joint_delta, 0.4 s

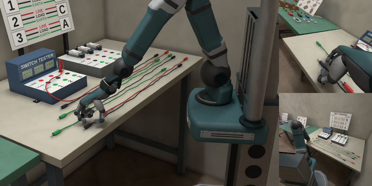R joints -17 14 132 -5 30, 506 171 12, 0 32 -95, 99 -11 -3, 17, tips 17 24 106, 17 68 107, 7 43 74. Torso joints 477. Base. Camera 203 1272 667, 10 -90 -43, -99 -11 -1

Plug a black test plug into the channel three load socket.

R501536494469500493t501504500i501494500m500500500 B500500500
